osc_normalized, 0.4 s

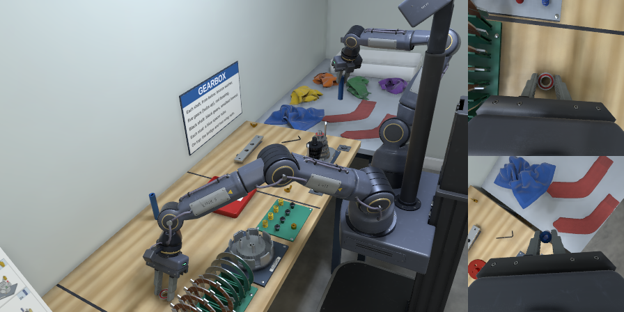R 339 -402 260, 27 -31 -91, -76 -65 0, 21. L 485 704 16, 0 40 -91, 100 1 0, 35. Base. Camera -97 1165 860, 47 -71 -52, -86 -51 -9

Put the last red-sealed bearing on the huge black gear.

[0.000, 0.000, 0.000, 0.000, 0.000, 0.000, 1.00, -0.028, -0.130, 0.122, -0.001, -0.003, -0.028, 0.54, 0.000, 0.000, 0.000]
